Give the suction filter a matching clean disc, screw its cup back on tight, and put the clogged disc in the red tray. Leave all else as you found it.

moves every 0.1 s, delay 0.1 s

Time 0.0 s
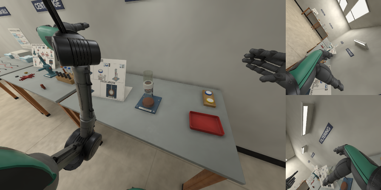C540 R582531316406495534534477591096t515488623i521606624m504606625r487607622l472604602e608586206 L440507345492490599600495507096t515512623i521394624m504394625r487393622l472396602e442591289

hold
B503501500
B509504500
B518509500
B526513501
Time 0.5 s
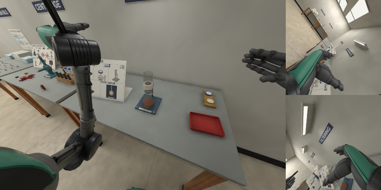C540 R582531316406495534534476591096t515488623i521606624m504606625r487607622l472604602e608586206 L440507345493489599600495507096t515512623i521394624m504394625r487393622l472396602e442592289

B532515501
B534516501
B535516500
B533516500
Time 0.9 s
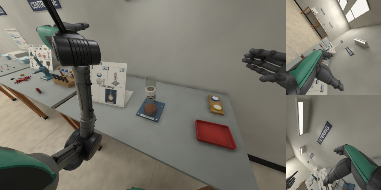C540 R582531316406495534534477591096t515488623i521606624m504606625r487607622l472604602e609586203 L440507345493490599600495507096t515512623i521394624m504394625r487393622l472396602e443591287

B529514500
B522511501
B514506501
hold
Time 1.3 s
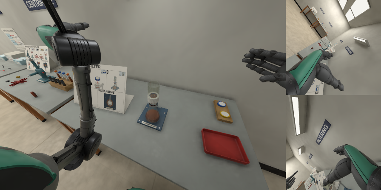C540 R582531316406495534534477591096t515488623i521606624m504606625r487607622l472604602e609586204 L440508345492490599600495507096t515512623i521394624m504394625r487393622l472396602e443591287

hold
hold
hold
hold
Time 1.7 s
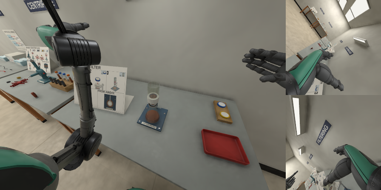C540 R582531316406495534534476591096t515488623i521606624m504606625r487607622l472604602e608586207 L440507345493490599600495507096t515512623i521394624m504394625r487393622l472396602e442592290

hold
hold
hold
hold
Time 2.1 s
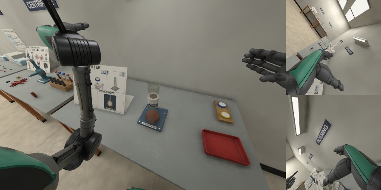C540 R582531316406495534534477591096t515488623i521606624m504606625r487607622l472604602e608586206 L440507345493490599600495507096t515512623i521394624m504394625r487393622l472396602e442591289

Lr500503501
Li501500500m501500500r500525500l501510505
R500500500 Li502500500m502500500r501555484l504540505
Lr502560458l507563484
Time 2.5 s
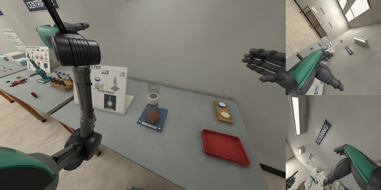C540 R582531316406495534534477591096t515488623i521606624m504606625r487607622l472604602e608586206 L440507345493490599600495507096t515512623i522395624m504394625r487408623l472401605e442591289

Li502500500r503540445l506553457
Lr501514460l503527455
Lr501502483l500503473
Lr500500496l501500493
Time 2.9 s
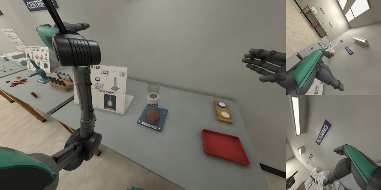C540 R582531316406495534534477591096t515488623i521606624m504606625r487607622l472604602e608586206 L440507345492490599600495507096t515512623i524395624m506394625r490460568l479462566e442591289

Ll501500498
Ri499500500m500491500r500498500 Ll501500498
Ri497500500m500470494r500475500l501490505
Ri495500500m501447474r501445484l504460505
Ri495500500m502448453r502440459l507437484 Ll500500499
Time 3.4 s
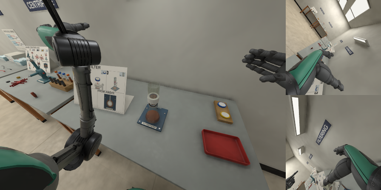C540 R582531316406495534534477591096t515488623i520606624m504595625r487601622l472603603e608586206 L440507345492490599600495507096t515512623i524395624m506394625r490460566l479462561e442591289

Rm502468456r503460446l506447458
Rr502486461l503474456 Ll500500499
Rm501499492l501496471
Rm500500498r500500495l500501492
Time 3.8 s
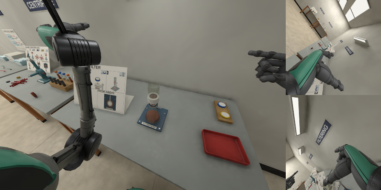C540 R582531316406495534534477591072t515488623i515605624m506544577r490540571l479538571e608586206 L440507345492490599600495507096t515512623i524395624m506394625r490460566l479461560e442591289

R500500501499500500500t500503501i500491502l500501495 L501499500500500501500t500497501i500506501m500503500
R499502505496500503500t500509502i500486502 L508496502499502505500t500495501i500508501m500505500
R499504509492499505500t500511501i500484501 L516493506498503511500i500507501
R499507513488499508500t500512501i500488500 L527488510497505517500t500495501i500503500m500505500
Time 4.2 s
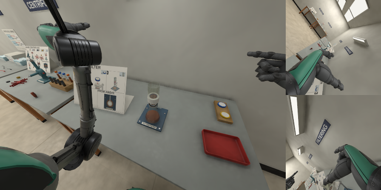C540 R582532317406494534535480592065t515491624i515597625m506544575r490540566l478539560e609585206 L442507345494490599600498506096t515510624i524400625m506396625r490460566l479461560e442591289

R499509517485499510500t500510500i500496500 L536485513495507522500t500495500m500505500
R498511518482499512500t500510500i500496500 L541483513494509526500t500491502i500504501r500500499l500499499e491486513
R498510518481499514500t500503500i500494500m500500499r500500499 L542484513494510529500t500498500i500501500e487484513
R498510517480500515500t500513500i501482499m500500497r500500497l501500498 L539486512495509531500t500494501i500503500m500503500
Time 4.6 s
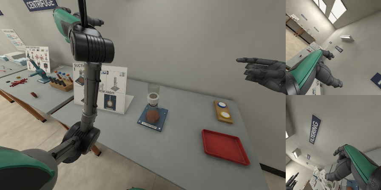C540 R581535323407488534534505594046t515505625i515587626m506544575r490540566l478540559e614578207 L457501350506497600595530496085t515503625i524404626m506402625r490460566l479461560e440586294

R497510516479500515500t500502500i500499500m500499500r499500500l501500500 L537488511496509531500t500502499i500498499m501500500
R498511515478501515500t500507500i500496500m500499500r499500500 L536490509497508531500r500500501
R498511515478502515500t500497499i499509500m500500502r500500502 L535491508498508531500e483482509
R497511514479502516500 L536492508498508531500i500499500e484480510
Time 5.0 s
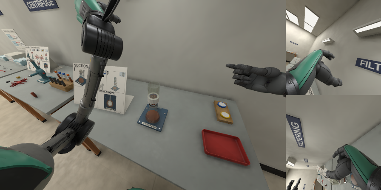C540 R580540332412477541528545585034t515512625i515579626m506543574r489540565l479539559e620567211 L476496355517510598567572481084t515502625i524404625m507403625r490460566l478461559e433578300

R496511514480503516500 L537494507498508532500t500501500e488479510
R496511513480504516500 L537496506499507532500e489479509
R496510512480505517500 L537497505500507531500e490478508
R496509511480506517500 L536499504501508531500e491478508
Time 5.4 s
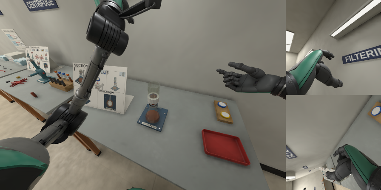C540 R579545338421470553517573566040t515509624i515584625m506544575r490540566l479539559e622563215 L492494359519522596524594474085t515503624i524403625m507403625r490460566l478461559e429568304

R495509511480506517500 L534501504501508531500e491477507
R494510511480506517500 L532504504501507532500
R494508511481507517500 L531504502502508531500
R494509510481508517500 L530507501502508531500
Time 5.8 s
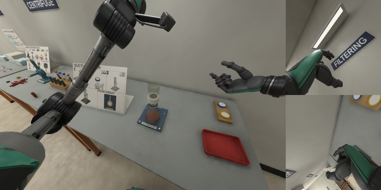C540 R578549343433469567502590544040t515509624i515584625m506544575r490540566l479539559e622561218 L505496360516528595482595475085t515503624i524403625m507403625r490460566l478461559e426561306

R493508510481509517500 L528508500502508531500
R493507510482509517500 L526510499503509531500
R493507509482509517500 L524511499503510531500
R493507509482510517500 L521512499503510531500e496473503
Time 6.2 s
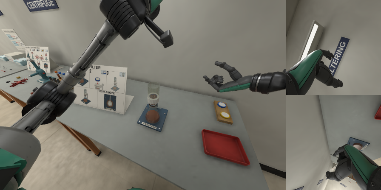C540 R576553348450474582482596519040t515509624i515584625m506544575r490540566l479539559e621561224 L517500361513531594438577483085t515503624i524403625m507403625r490460566l478461559e425551309

R492507509482511517500 L519513498503510530500e496473502
R492507509482511516500 L517515497503510530500
R492505509483512516500 L516516496503511530500
R491506508483512517500 L513517496502512530500
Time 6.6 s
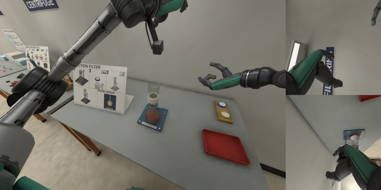C540 R574556353469487594459591499040t515509624i515584625m506544575r490540566l479539559e619560231 L525506360511532594409541496085t515503624i524403625m507403625r490460566l478461559e424539309

R491505508483512517500 L510517496501512530500
R491506508483513516500 L507518495501513529500
R491505508483513516500 L505518494500514528500
R491505507484513516500 L502518494499515528500
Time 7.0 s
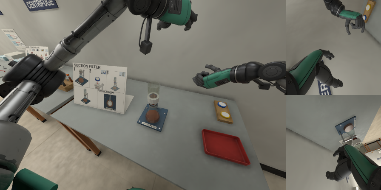C540 R571560357488506599437576487040t515509624i515584625m506544575r490540566l479539559e616560238 L530514359512535593401497514085t515503624i524403625m507403625r490460566l478461559e426531310

R491506507484514516500 L500519493498516528500
R491505507484514516500 L497519493496517528500
R491505507484514516500 L495519492494517527500
R491504507484514515500 L493519491492517525500
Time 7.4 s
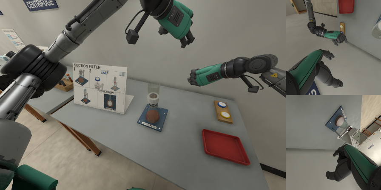C540 R567563360504529596418555486040t515509624i515584625m506544575r490540566l479539559e612560246 L530523356517544588417458537085t515503624i524403625m507403625r490460566l478461559e430526310

R490505507484515515500 L491520490490518524500
R491504506484515515500 L488520490488519523500
R492504506484515515500 L486519490487519522500
R491503506484515515500 L486519490485519521500e518494501
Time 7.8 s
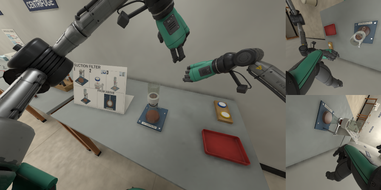C540 R564566362514553584405532496040t515509624i515584625m506544575r490540566l479539559e607559253 L526532351520563575450440563085t515503624i524403625m507403625r490460566l478461559e436523311

R491504505484515514500 L486519491483518520500e521495501
R492504505485514513500 L484521491481517519500e519494500
R492505506486514512500 L483523490481516517500e514491499
R492504505488512511500 L483522490482514515500e509489497
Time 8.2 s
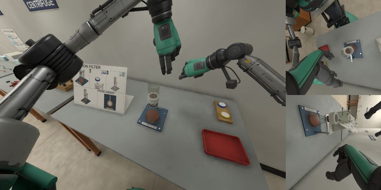C540 R560569364517574565401512512040t515509624i515584625m506544575r490540566l479539559e602557260 L519542346515584551488450586085t515503624i524403625m507403625r490460566l478461559e444521312

R493503504490510509500 L484520491485512512500e508494499
R495502502493507507500 L488515493489508509500e506496499
R497503501495505504500 L493511496493505506500e506499500
R499499501 L497503498497503503500e502499499
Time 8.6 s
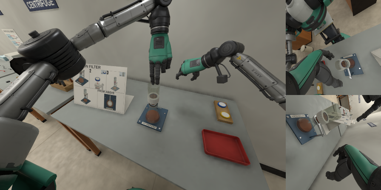C540 R557572366514586550404501526040t515509624i515584625m506544575r490540566l479539559e598557264 L512551342506596529512471595085t515503624i524403625m507403625r490460566l478461559e447519311

L499502499
hold
L500499500500499500500
hold
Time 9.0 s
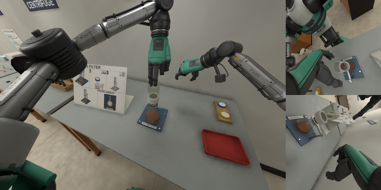C540 R557572366514587548404500528040t515509624i515584625m506544575r490540566l479539559e597556264 L511552341504597526515474595085t515503624i524403625m507403625r490460566l478461559e448518311

hold
L500501500i500501500m500501500
L498506500t500495500i500506500m500505500e495497499
L496512501e493495499
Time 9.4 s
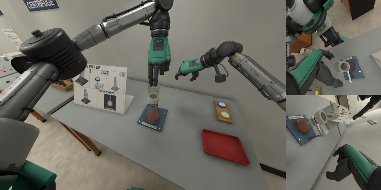C540 R557572366514586548404500528040t515509624i515584625m506544575r490540566l479539559e597556264 L511552341504597526514474596085t515503624i524403625m507403625r490460566l478461559e448519311

L496518501i500506500m500505500e492497499
L497523501t500496500m500504500e493500500
L498524500t500493500i500504500m500504500r500500499e494504501
L499523500t500499500i500501500m500502500e495509502
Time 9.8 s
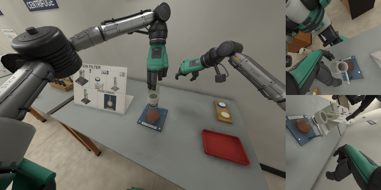C540 R557571366514586548404500528040t515509624i515584625m506544575r490540566l479539559e597556264 L509560342504597526515474595074t515498625i524410625m507409625r490460566l478461559e445517311

L500517500t500495500i500503500m500503500e497505501
L500511500t500499500i500503500e497504500
L500504500t500493500i500509500m500508500
Lt500489500i500512500m499500500
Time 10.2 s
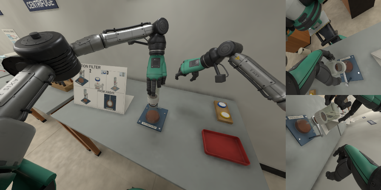C540 R557572366514586548404500528040t515509624i515584625m506544575r490540566l479539559e597556264 L509568342504597526515474595066t515493625i524413625m507412625r490460566l478460559e444520311

Lt500489500i500512500m500499500
Lt500490500i500499500
Lt500497500i499503500m500504500
Lt501487498i499509499m500510499r500499498l501500498
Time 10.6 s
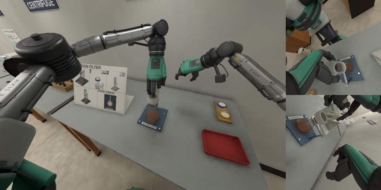C540 R557572366514586548404500528040t515509624i515584625m506544575r490540566l479539559e597556264 L509568342504597525515474596055t515485625i524419626m506412625r490460566l478460559e444520311

Lt502478495i498517498m499516498r500500497
Lt502475494i498518497m499515497l501500497
L500500500500499500500t502473493i498519497m499517497r500500497
L501499500500491500500r500500497l500500498
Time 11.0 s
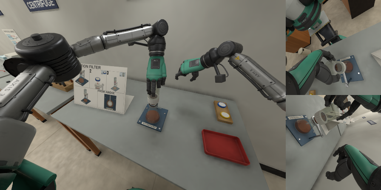C540 R557572366514586548404500528040t515509624i515584625m506544575r490540566l479539559e598556264 L509568342504597525515475596051t516484624i524420625m506415625r490460563l479460557e444520311

L501499500500482500500m500516497l500500498
L502498499500469499500r500500497l500500498
L503498499500460500500e482497497
L503498499500465500500t507472494r500499497l500499498
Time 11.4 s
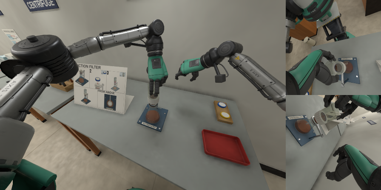C540 R557572366514586548404500528040t515509624i515584625m506544575r490540566l479539559e598556264 L509568341495597525483475595051t512484624i525421625m507415625r490460560l479460554e441521311

L503498500501474500500
L502498501501478499500
L501498501500479499500r500499499l500499498
L501497501500480500500
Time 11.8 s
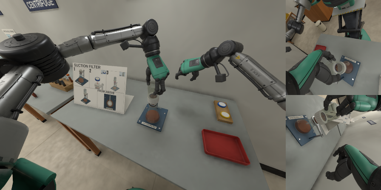C540 R557571366514586548404500528040t515509624i515584625m506544575r490540566l479539559e597556264 L509568340485597521445475580051t517484624i524420625m506416625r490459557l478459552e434520310

L501497501500478500500e489493496
L502497501500464500500t501473493r499499499
L502497501500449500500
L503496502500443500500e477487489
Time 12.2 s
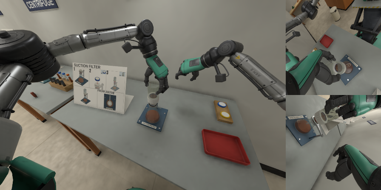C540 R557571366514586548404500528040t515509624i515584625m506544575r490540566l479539559e597556264 L509568340477597513418474551051t517484624i524420625m506416625r490458557l478459551e430518309

L502496502500441500500e482481488
L502496503500441500500e487477487
L502496503500441500500e494476488
L502496503499441500500e501475489
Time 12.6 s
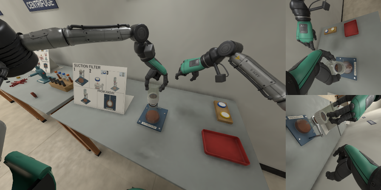C540 R557571366514586548404500528040t515509624i515584625m506544575r490540566l479539559e597556264 L510568339475596491408473471051t517484624i524420626m506416625r490458556l478459551e423512304

L501496503499442500500e508474490
L500496503499442501500e515474491
L500496502499442501500t499473493r500499499e522476493
L499496502499442501500e527478494
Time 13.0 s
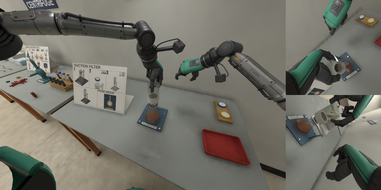C540 R557572366514587548404500528040t515509624i515584625m506544575r490540566l479539559e597556264 L511568340491597476463474411051t517484624i524420625m506416625r490458556l478459551e425501300

L499496501498442501500e530481495
L498496501498441500500e532485496
L498496500498441500500e532490498
L497496499497442500500
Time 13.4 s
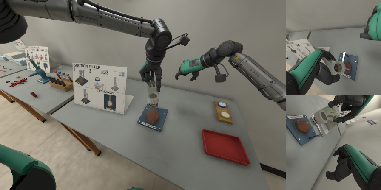C540 R557572366514587548404500528040t515509624i515584625m506544575r490540566l479539559e597556264 L511567341512597478545475414051t515484624i524420625m506415625r490457556l478459551e437493297

L497496498497443500500e523507506
L497496497497447500500
L498496497498453499500
L499496496498464499500
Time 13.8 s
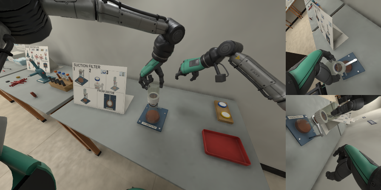C540 R557572366514587548404500528040t515509624i515584625m506544575r490540566l479539559e597556264 L510567342524597494594476474051t515484624i524420625m506415625r490457556l478459551e448494299

L500496496498476498500
L500496497499488498500
hold
hold
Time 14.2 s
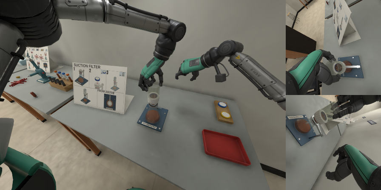C540 R557571366514587548404500528040t515509624i515584625m506544575r490540566l479539559e597556264 L510567342524597502597476504051t516484624i524420625m506415625r490457556l478459551e452496300

L500499498500500500500
hold
hold
L500498498
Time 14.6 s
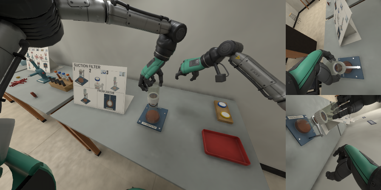C540 R557571366514587548404500528040t515509624i515584625m506544575r490540566l479539559e597556264 L510567343522597502597477505051t516484624i524420625m506416625r490457556l478459551e453496300

L500499499500500500500
hold
hold
hold
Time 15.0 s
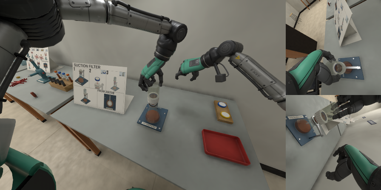C540 R557571366514587548404500528040t515509624i515584625m506544575r490540566l479539559e597556264 L510567343522598502597478505050t516484624i524421625m506416625r490457556l478459551e454496300

Lt501474494i498516497m500514497
L501497497499501497500t500487498i499507499m500507499
L501495496499501496500t499500500i500499500m500499500
L501495497499501496500t499501500i500499500
L501496497500502498500t499502500i500499500m500499500
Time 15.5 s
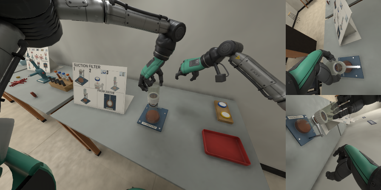C540 R557571366514587548404500528040t515509624i515584625m506544575r490540566l479539559e598556264 L510567342524597501597476505054t516485625i524418625m507414625r490457556l478459551e452496300

L501498497500509499500t499502500i500499500m500499500
L501499499500518499500t499503500i500498500m500498500
L500500501501531499500t499510500i499494500m500493500r500501502l500501501
L500500501501542499500t499508500i499494500r500502506l501502505e484496498
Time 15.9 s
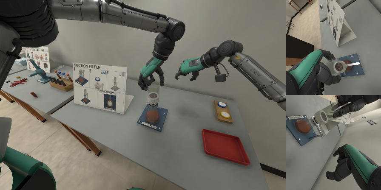C540 R557571366514586548404500528040t515509624i515584625m506544575r490540566l479539559e597556264 L510566342526597496596474486060t516488625i525415625m507412625r490457556l478459551e450496300

L500500501501550500500t500505500i499496500m500497500r500501505l500501504
L501500501502555500500i500501500m500502500r500501503l501501506e475501499
L501500500501557499500i500502500m500504500r500502504
L501499500501557499500m500505500l501501504e471507500
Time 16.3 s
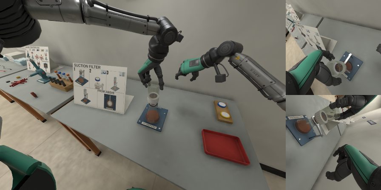C540 R557571366514587548404500528040t515509624i515584625m506544575r490540566l479539559e597556264 L510566342516597479559474423070t515495625i524411626m507408625r490459561l478460556e441495300

L501500500502558500500l500500502
L502500500502558500500r500500502
L502500499501557499500l500500501e477518504
L501500499501557499500r500499501
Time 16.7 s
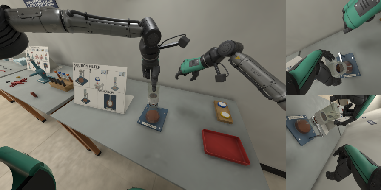C540 R557571366514586548404500528040t515509624i515584625m506544575r490540566l479539559e597556264 L511567342494596474479474406068t515495625i524412626m507412625r490461565l478461559e429501301

L500500498501558499500r500499501
L500500498501558500500e491522507
L500500498502557500500
L501500498501558499500e504520509
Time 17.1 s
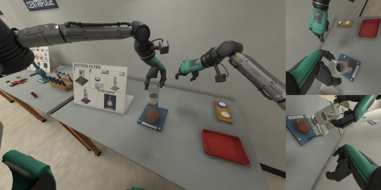C540 R557571366514586548404500528040t515509624i515584625m506544575r490540566l479539559e598556264 L510567341476596488415473454068t515495625i524412626m507412625r490460566l478461560e423510303

L500500497501558499500
L499500497501558500500e517516511
L498501498501558500500e521511509
L499501497501558499500
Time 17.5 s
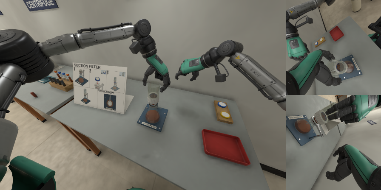C540 R557571366514586548404500528040t515509624i515584625m506544575r490540566l479539559e598556264 L510567341475596509410474535068t515495625i524412626m507412625r490460566l478461560e427518308

L499501497501558499500e526506507
L498501498501557500500
L498500499502553500500
L498501499502547500500e520502503
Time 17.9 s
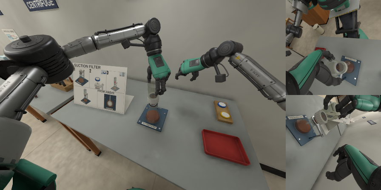C540 R557571366514586548404500528040t515509624i515584625m506544575r490540566l479539559e597556264 L510568341492597524468475591068t515495625i524412626m507412625r490460566l478461560e437521311

L498500499501536501500
L499500500501524501500t500498500i500502500m500503500
L500500500500512500500t500493500i500508500m500508500
L500500500500502500500t500489500i500512500m500512500
